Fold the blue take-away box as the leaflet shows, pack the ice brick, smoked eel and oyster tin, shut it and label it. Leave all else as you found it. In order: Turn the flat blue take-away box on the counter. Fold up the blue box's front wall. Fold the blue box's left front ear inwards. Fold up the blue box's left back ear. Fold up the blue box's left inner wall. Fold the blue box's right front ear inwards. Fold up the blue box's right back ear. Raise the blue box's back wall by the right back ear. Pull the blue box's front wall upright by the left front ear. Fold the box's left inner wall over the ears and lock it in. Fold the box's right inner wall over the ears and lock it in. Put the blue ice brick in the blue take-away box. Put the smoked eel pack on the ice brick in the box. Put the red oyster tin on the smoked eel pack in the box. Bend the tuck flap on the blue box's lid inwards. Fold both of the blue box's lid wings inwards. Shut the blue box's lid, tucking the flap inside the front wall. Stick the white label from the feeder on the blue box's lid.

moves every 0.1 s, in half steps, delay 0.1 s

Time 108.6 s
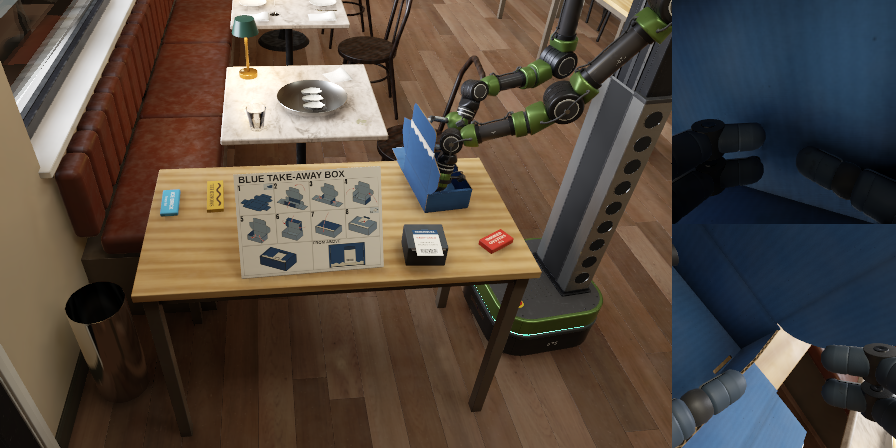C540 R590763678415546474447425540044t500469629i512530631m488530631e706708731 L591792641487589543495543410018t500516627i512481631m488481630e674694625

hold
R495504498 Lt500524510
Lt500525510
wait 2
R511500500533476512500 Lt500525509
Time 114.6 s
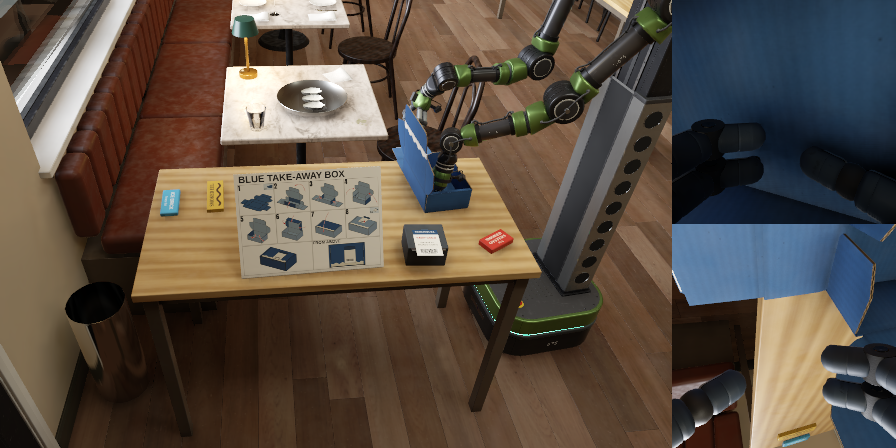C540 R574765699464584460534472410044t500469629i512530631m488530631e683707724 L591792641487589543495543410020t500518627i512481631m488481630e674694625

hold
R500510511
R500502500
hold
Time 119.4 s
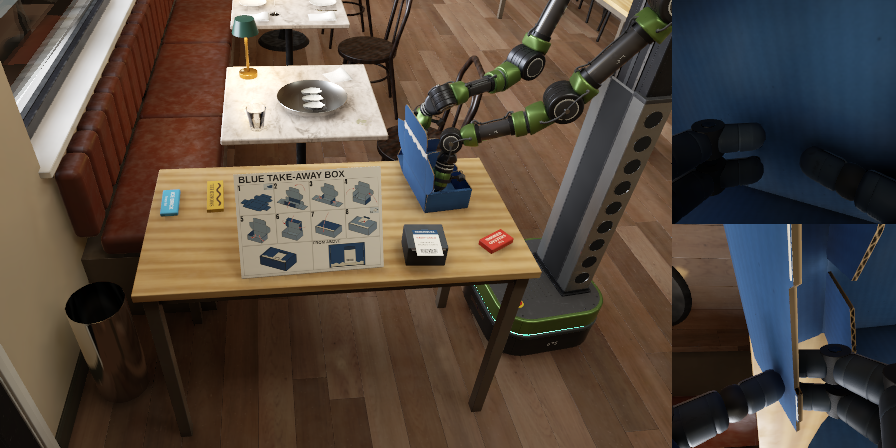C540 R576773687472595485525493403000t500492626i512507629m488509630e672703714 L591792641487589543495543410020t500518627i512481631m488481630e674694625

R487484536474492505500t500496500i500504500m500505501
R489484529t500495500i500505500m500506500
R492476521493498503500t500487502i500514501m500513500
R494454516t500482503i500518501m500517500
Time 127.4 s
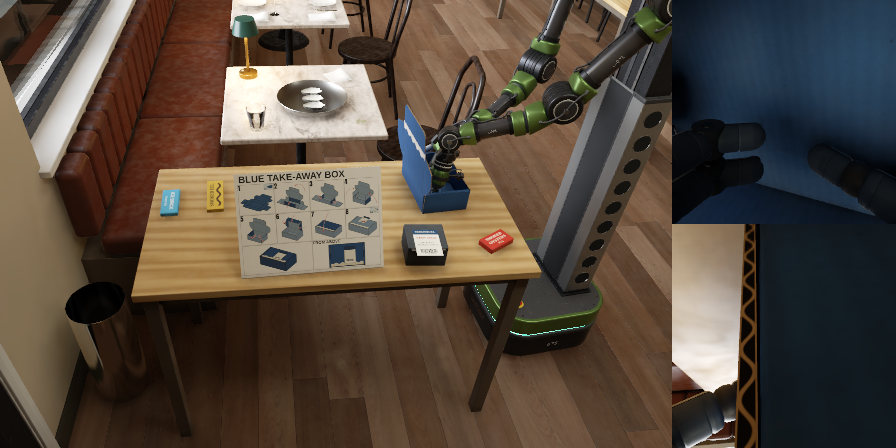C540 R586789674440579483524498403004t500488627i512509628m488509628e684706715 L589791641487590542495542409025t500523631i512481631m488481630e674695625

R503494501i500491495 Lt500513506
Lt500512506
R500498500m500490493
Lt500511505
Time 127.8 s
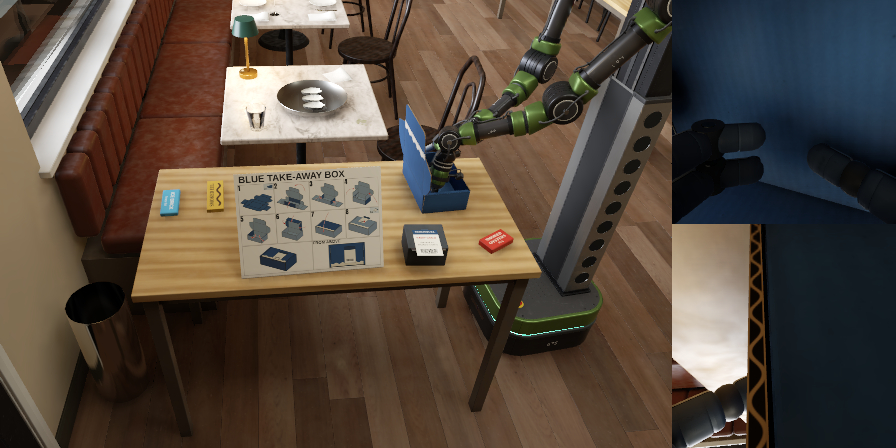C540 R587789674440578484523498403004t500488628i512509629m488509629e684706715 L589791641487590543494542409025t500523631i512481631m488481630e674695625

hold
Lt500511505
R502496499 Lt500510505
hold
Lt500509504
hold
Lt500509504
R502502499t500513492i500493496m500492495 Lt500508504
R499508498t500511493i500494497m500493495
R499518498t500509495i500495498m500494496
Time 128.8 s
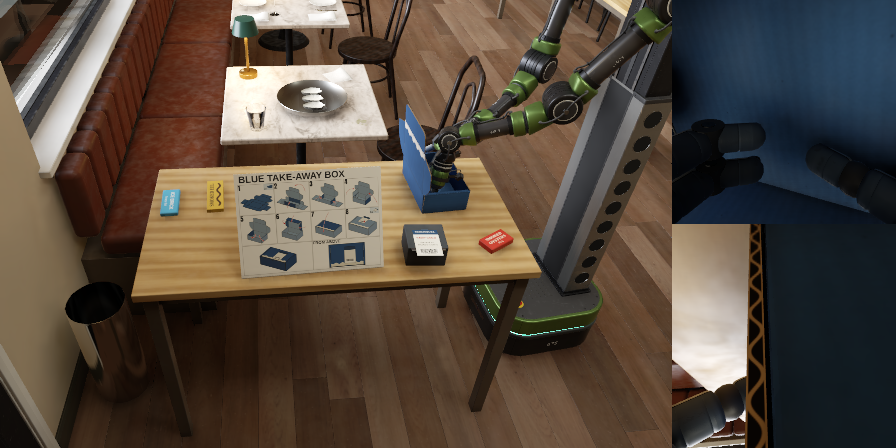C540 R587789674440578483523497403004t500488628i512509629m488509629e684706715 L589791641487589543494542410024t500522630i512481631m488481630e674694625

R499526498t500508495i500496498m500495496 Lt500507504
R500536500t500508496i500497499m500495497
R500544500t500507496i500497498m500497498
R500548500t500507497i500497499m500497499 Lt500505503
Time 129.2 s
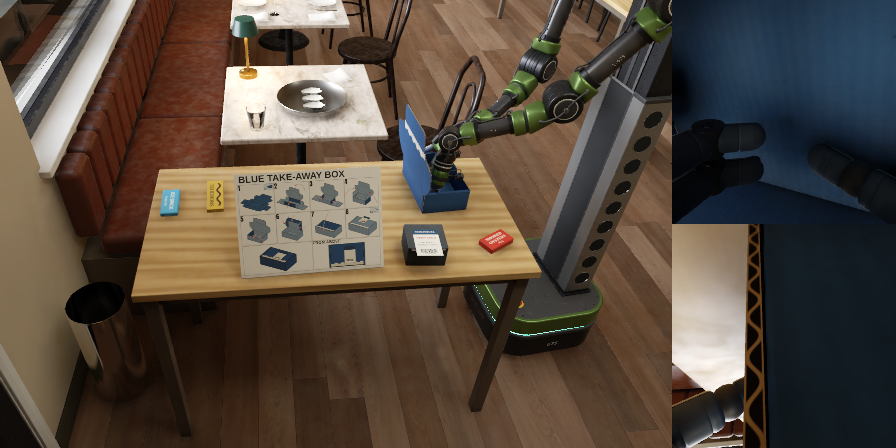C540 R587790674440578484523498403004t500488627i512510629m488509629e683706714 L589791641486589543494542410025t500523631i512481631m488481630e673694625

Lt500504503
R495504498500500500500t500507497i500498499 L495504498500500500500
R495504498500500500500 Lt500503502
Lt500503502
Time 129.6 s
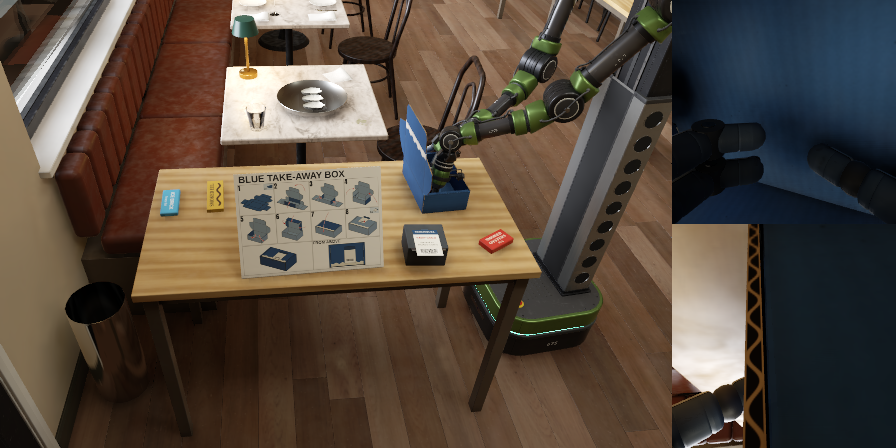C540 R587790674442580483524497403005t500488627i512510629m488509629e682706714 L590791641486589543493542410025t500523631i512481631m488481630e673694625

Lt500503502
hold
Rt500504498i500498499m500498499 L505504502t500503502
Rt500501500i500499500m500499500 L503510503
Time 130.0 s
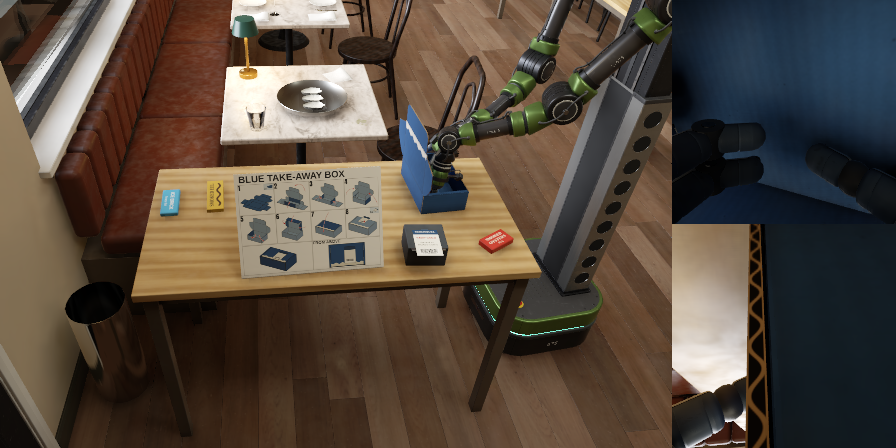C540 R586790674442580483524497403005t500488627i512510629m488510629e683706714 L588791640486590542494542409024t500522631i512481631m488481630e674695625

Rt500499500i500501500m500501500 L503518503t500502501
Rt500498500i500502500m500502500 L505518502t500501501
Rt500497500i500504500m500504500 L506516504502500499500
Rt500496500i500505500m500506500 L506512504
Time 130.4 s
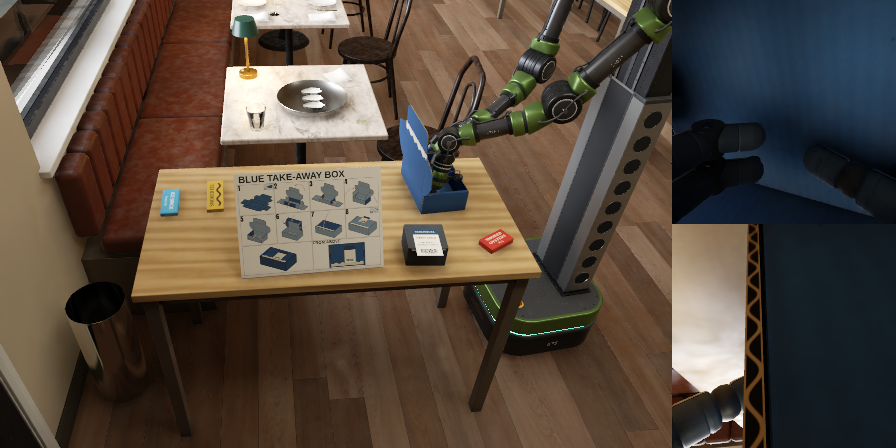C540 R586790673442580483524497403008t500486628i512511629m488511629e682706714 L588792640486590542493542409022t500520629i512481631m488481630e673694625

Rt500485501i500514501m500514501
Rt500485501i500513501m500513501 Lt500505504
R506496504t500491501i500510501m500510501 L507500506
R510458507 L507464506t500506504
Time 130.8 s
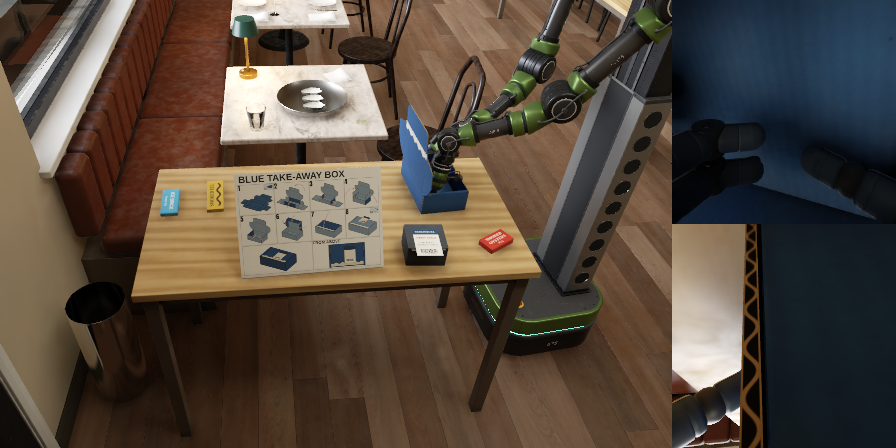C540 R586790673442580483524496403031t500474629i512522630m488522630e682706714 L588792640486590542493542409021t500518628i512481631m488481630e672694625

R516416512 L510422507t500506504
R523384527 L519386505t500503501
R528376544m500501500 L533372505t500498498
R530378563 L550372509t500496497
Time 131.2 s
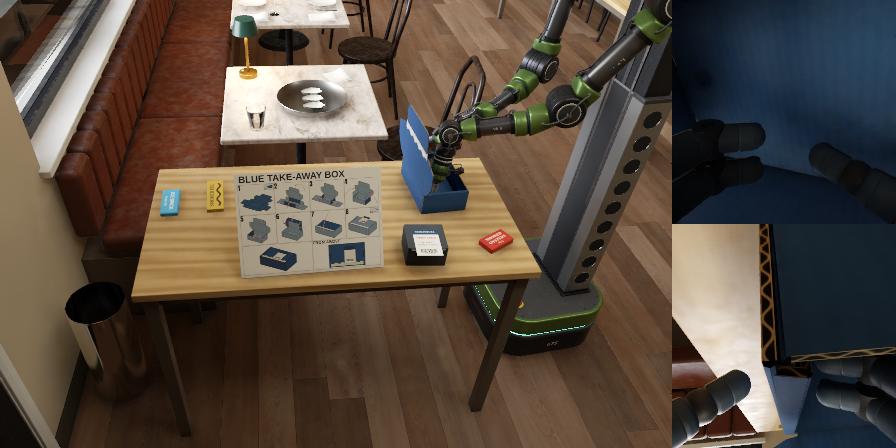C540 R587779675442579483524497403038t500472629i512526630m488526630e688707719 L589782641487589543494542410026t500524632i512481631m488481630e680698625

R527392567 L552386510t500497498
R520426550 L541422508
hold
R504488509 L510486502
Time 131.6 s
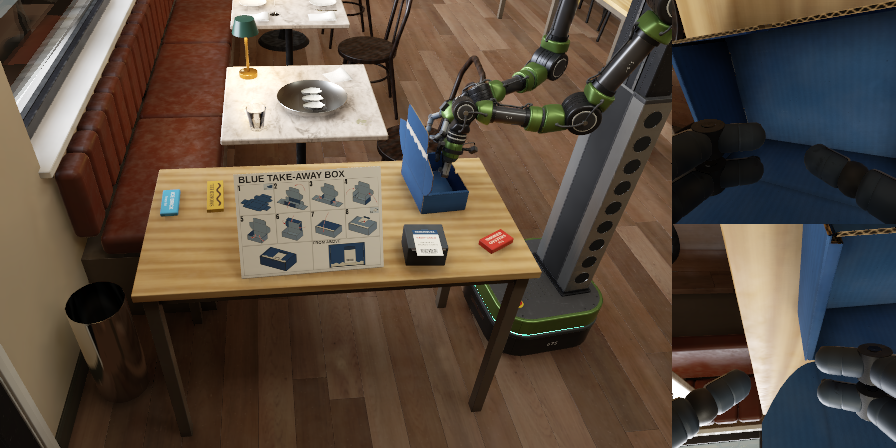C540 R592761685442579483524497403038t500472629i512527630m488527630e698708727 L596764642486589543494542410023t500521630i512481631m488481630e691703624

hold
L502498499
hold
hold
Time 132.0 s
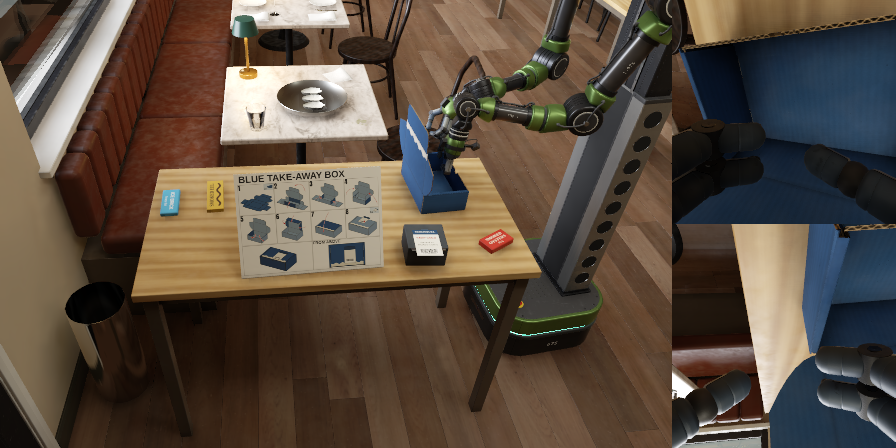C540 R592759686442579483524497403038t500472629i512527630m488527630e699708728 L597762642487589543494543410023t500521630i512481631m488481630e692703624

hold
R503498503 L503498501
R506498504 L501498502
R507498506
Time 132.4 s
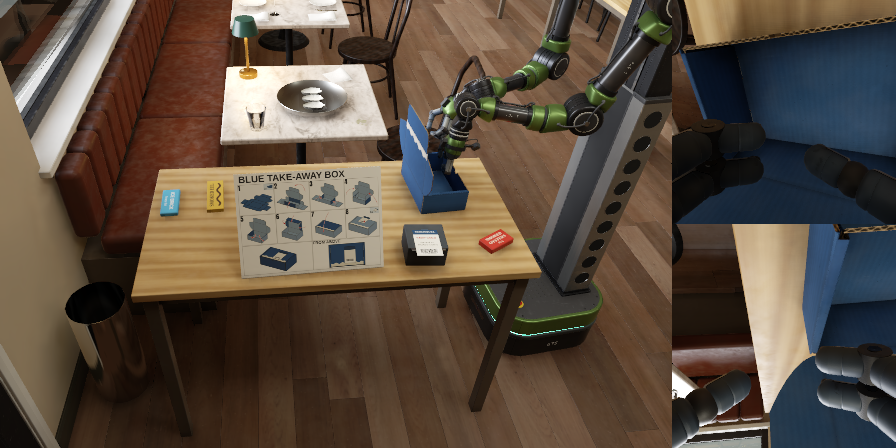C540 R592759686441579483524497403038t500472629i512527630m488527630e699708728 L597762642487589543494543410023t500521630i512481631m488481630e692703624

hold
hold
L503498501
hold
